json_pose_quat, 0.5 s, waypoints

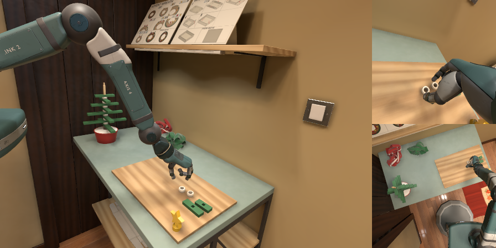R 667 -11 79, 8 23 -97, 93 -37 -1, 23, tips 15 21 125, 15 73 125, 6 44 74. Base. Camera 413 -659 520, 35 88 -30, 93 -35 8
{"arm": {"position": [0.667, -0.011, 0.079], "rotation": [0.073, -0.823, -0.555, -0.100], "gripper": 0.023, "thumb": [0.015, 0.021, 0.125], "index": [0.015, 0.073, 0.125], "middle": [0.006, 0.044, 0.074]}, "base": [0.000, 0.000, 0.000]}

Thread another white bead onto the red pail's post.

{"arm": {"position": [0.686, -0.044, 0.065], "rotation": [0.078, -0.847, -0.511, -0.127], "middle": [0.006, 0.043, 0.073]}}
